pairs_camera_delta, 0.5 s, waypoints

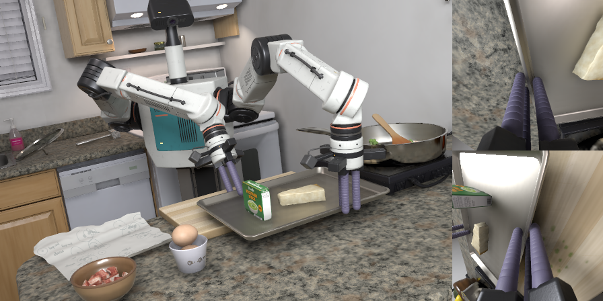R 31 110 1234, 35 89 -30, -92 39 8, 17. L 267 121 1053, 10 95 28, -45 -21 87, 18. Camera 424, -13 -97 -21

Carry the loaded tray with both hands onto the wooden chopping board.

R: position x=-1 y=-3 z=-2 rotation rx=-1.9 ry=+0.0 rz=-1.2 grip=-10 | L: position x=-4 y=-15 z=-1 rotation rx=-2.4 ry=+0.3 rz=-1.0 grip=-11
